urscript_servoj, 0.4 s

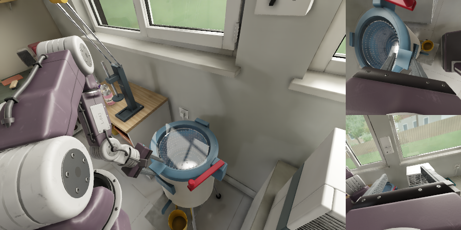R joints 28 9 125 76 94 45, 372 -68 1351, 25 96 -13, 97 -25 0, 110. L joints 124 72 139 144 46 -116, 30 433 847, 28 36 -89, -30 -85 -43, 49. Torso joints 790. Camera 277 175 1438, -33 65 -68, 93 34 -12
servoj([0.4904, 0.1519, 2.1888, 1.3178, 1.6483, 0.7795]) # right
rq_move(0) # right
servoj([2.1602, 1.2600, 2.4190, 2.5060, 0.8076, -2.0211]) # left
rq_move(141) # left
set_torso([0.790])

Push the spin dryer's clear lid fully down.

servoj([0.4882, 0.1504, 2.1913, 1.3201, 1.6464, 0.7787]) # right
servoj([2.1341, 1.4086, 2.3596, 2.6172, 0.9427, -2.1125]) # left
rq_move(142) # left
